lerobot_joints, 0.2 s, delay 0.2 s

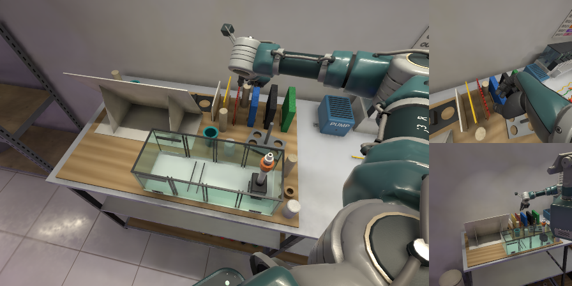R joints 80 67 -91 100 42 -82 133, 587 -408 235, 40 7 -91, 9 -100 -4, 18, tips 15 30 125, 23 63 125, 7 63 126, -10 40 66, -22 39 60. Torso joints 771. Base. Head -28 54. Camera 117 -40 703, 51 -27 -82, -47 -88 0
{"j1.pos": 80.3, "j2.pos": 67.2, "j3.pos": -91.1, "j4.pos": 100.1, "j5.pos": 42.4, "j6.pos": -82.3, "j7.pos": 133.4, "grip.pos": 19, "thumb_x.pos": 15.1, "thumb_y.pos": 30.3, "thumb_z.pos": 124.6, "index_x.pos": 23.4, "index_y.pos": 63.4, "index_z.pos": 124.9, "middle_x.pos": 6.5, "middle_y.pos": 63.0, "middle_z.pos": 125.6, "ring_x.pos": -9.8, "ring_y.pos": 40.4, "ring_z.pos": 66.3, "little_x.pos": -21.6, "little_y.pos": 39.1, "little_z.pos": 60.0, "t1.pos": 771.4, "forward.pos": 0.0, "left.pos": 0.0, "turn_left.pos": 0.0, "pan.pos": -28.1, "tilt.pos": 54.4}

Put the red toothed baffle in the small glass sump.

{"j1.pos": 79.5, "j2.pos": 55.8, "j3.pos": -89.5, "j4.pos": 85.0, "j5.pos": 44.7, "j6.pos": -92.9, "j7.pos": 142.1, "grip.pos": 19, "thumb_x.pos": 14.6, "thumb_y.pos": 30.2, "thumb_z.pos": 124.4, "index_x.pos": 23.4, "index_y.pos": 63.9, "index_z.pos": 124.9, "middle_x.pos": 6.5, "middle_y.pos": 63.1, "middle_z.pos": 125.6, "ring_x.pos": -9.9, "ring_y.pos": 40.4, "ring_z.pos": 66.4, "little_x.pos": -20.5, "little_y.pos": 38.6, "little_z.pos": 59.6, "t1.pos": 771.4, "forward.pos": 0.0, "left.pos": 0.0, "turn_left.pos": 0.0, "pan.pos": -28.1, "tilt.pos": 54.4}
